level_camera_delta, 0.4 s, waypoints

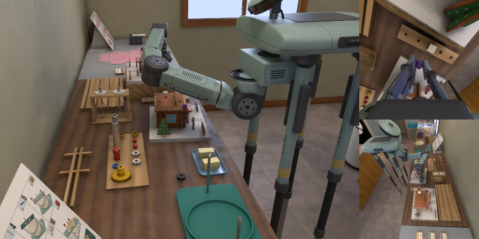R -92 541 1528, -1 100 2, 81 0 59, 16. Base. Camera 678, 0 45 89, 100 -1 0

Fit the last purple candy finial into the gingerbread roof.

R546421441499448499484 B500500500
